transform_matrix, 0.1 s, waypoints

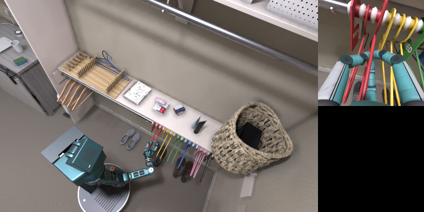R 184 506 852, -24 96 -13, 93 19 -31, 4, tips 0 -7 152, 10 6 153, -11 6 153. Base. Camera 393 -52 2320, -23 50 -83, 80 59 14
matrix: 0.270 0.933 -0.239 0.184 0.190 0.191 0.963 0.506 0.944 -0.305 -0.125 0.852; gripper: 0.004; thumb: 0.000 -0.007 0.152; index: 0.010 0.006 0.153; middle: -0.011 0.006 0.153
base: 0.000 0.000 0.000

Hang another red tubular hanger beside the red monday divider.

matrix: 0.267 0.934 -0.237 0.179 0.185 0.192 0.964 0.546 0.946 -0.301 -0.122 0.847; gripper: 0.002; thumb: 0.000 -0.003 0.151; index: 0.011 0.007 0.154
base: 0.000 0.000 -0.001
